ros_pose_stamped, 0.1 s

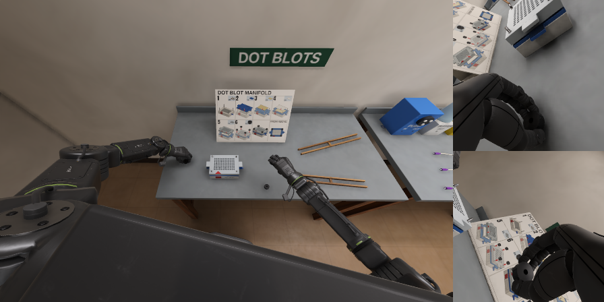R 512 -119 124, 66 32 -68, 36 66 66, 17, tips 13 23 104, 20 53 105, 5 53 105, -9 36 47, -18 35 43. L 480 332 14, 0 0 -100, -53 85 0, 18, tips 13 -23 104, 20 -54 106, 5 -54 105, -8 -33 55, -18 -33 49. Base. Camera 122 16 749, 54 12 -83, 22 -98 0
right_pose: {position: {x: 0.5122, y: -0.1195, z: 0.1244}, orientation: {x: 0.300, y: 0.866, z: 0.283, w: 0.282}}
right_gripper: {position: 0.0174}
right_thumb: {thumb_x: 0.0132, thumb_y: 0.0230, thumb_z: 0.1042}
right_index: {index_x: 0.0201, index_y: 0.0534, index_z: 0.1050}
right_middle: {middle_x: 0.0053, middle_y: 0.0527, middle_z: 0.1047}
right_ring: {ring_x: -0.0088, ring_y: 0.0357, ring_z: 0.0468}
right_little: {little_x: -0.0183, little_y: 0.0350, little_z: 0.0429}
left_pose: {position: {x: 0.4802, y: 0.3322, z: 0.0143}, orientation: {x: 0.274, y: -0.962, z: 0.001, w: 0.000}}
left_gripper: {position: 0.0183}
left_thumb: {thumb_x: 0.0125, thumb_y: -0.0229, thumb_z: 0.1042}
left_index: {index_x: 0.0200, index_y: -0.0536, index_z: 0.1057}
left_middle: {middle_x: 0.0054, middle_y: -0.0541, middle_z: 0.1053}
left_ring: {ring_x: -0.0082, ring_y: -0.0334, ring_z: 0.0545}
left_little: {little_x: -0.0182, little_y: -0.0329, little_z: 0.0492}
base: {forward: 0.0000, left: 0.0000, turn_left: 0.000}

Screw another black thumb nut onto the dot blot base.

right_pose: {position: {x: 0.5120, y: -0.1195, z: 0.1245}, orientation: {x: 0.300, y: 0.866, z: 0.283, w: 0.282}}
right_gripper: {position: 0.0025}
right_thumb: {thumb_x: 0.0144, thumb_y: 0.0341, thumb_z: 0.1012}
right_index: {index_x: 0.0187, index_y: 0.0456, index_z: 0.1023}
right_middle: {middle_x: 0.0049, middle_y: 0.0494, middle_z: 0.1030}
right_ring: {ring_x: -0.0085, ring_y: 0.0355, ring_z: 0.0469}
right_little: {little_x: -0.0178, little_y: 0.0342, little_z: 0.0431}
left_pose: {position: {x: 0.4802, y: 0.3325, z: 0.0179}, orientation: {x: 0.274, y: -0.962, z: 0.001, w: 0.000}}
left_gripper: {position: 0.0033}
left_thumb: {thumb_x: 0.0137, thumb_y: -0.0329, thumb_z: 0.1019}
left_index: {index_x: 0.0193, index_y: -0.0480, index_z: 0.1038}
left_middle: {middle_x: 0.0054, middle_y: -0.0508, middle_z: 0.1036}
left_ring: {ring_x: -0.0082, ring_y: -0.0334, ring_z: 0.0521}
left_little: {little_x: -0.0176, little_y: -0.0329, little_z: 0.0481}
base: {forward: 0.0003, left: -0.0002, turn_left: 0.000}
